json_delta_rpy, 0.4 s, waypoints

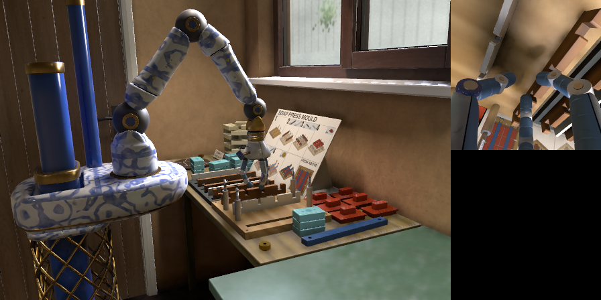R 449 -78 71, 1 -3 -100, 0 100 -3, 32, tips 0 -24 146, 21 12 146, -20 12 147. Base. Camera -78 -1224 468, 33 92 -21, 94 -35 -4

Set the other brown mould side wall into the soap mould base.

{"arm": {"position": {"x": -3.1, "y": 123.6, "z": -1.9}, "rotation": {"roll": 1.6, "pitch": 0.3, "yaw": 0.8}, "thumb": {"thumb_x": 0.0, "thumb_y": -0.4, "thumb_z": 0.0}, "index": {"index_x": 0.3, "index_y": 0.8, "index_z": 0.0}, "middle": {"middle_x": -0.7, "middle_y": 0.5, "middle_z": 0.0}}, "base": {"forward": -0.1, "left": 0.2, "turn_left": 0.0}}
